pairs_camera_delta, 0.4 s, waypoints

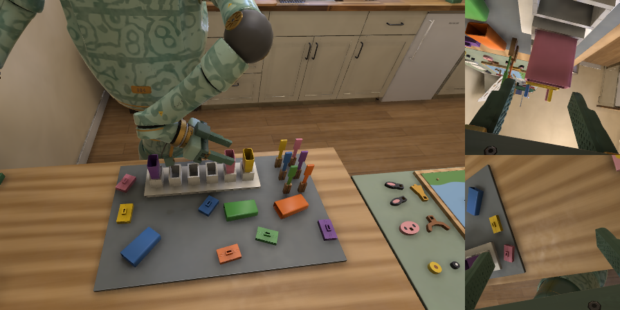R -549 -48 548, 34 83 44, -93 26 25, 110. L -12 -9 708, 84 31 45, -10 -71 69, 58. Base. Camera 626, 4 -69 -72

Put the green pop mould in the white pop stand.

R: position x=+0 y=+0 z=+0 | L: position x=-1 y=-9 z=-34 rotation rx=+0.3 ry=+4.8 rz=+20.9 grip=+4 | base forward=+0 left=+0 turn_left=+0.0
